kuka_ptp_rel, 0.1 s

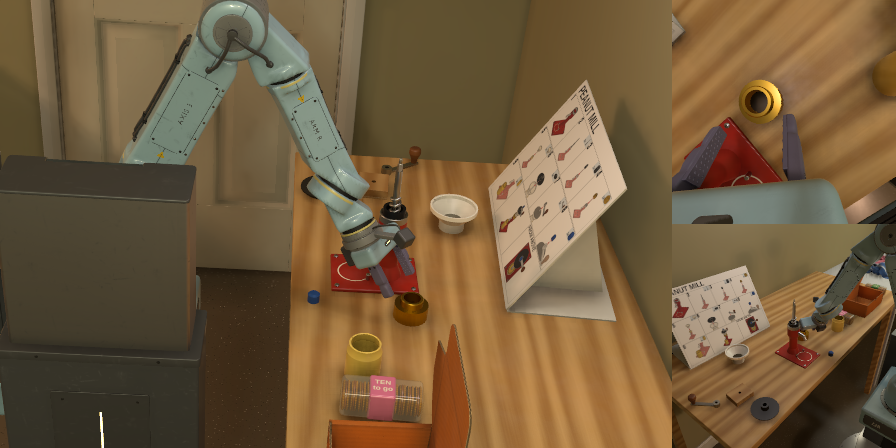R joints 92 19 4 136 -110 22 -54, 11 -434 63, -29 -49 -82, -87 50 1, 70. Torso joints 453. Camera -1380 -253 1064, 84 -5 -53, -1 -100 7

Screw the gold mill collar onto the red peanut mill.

PTP_REL {A1 0.90, A2 1.73, A3 0.35, A4 -0.69, A5 -3.38, A6 0.25, A7 2.77}
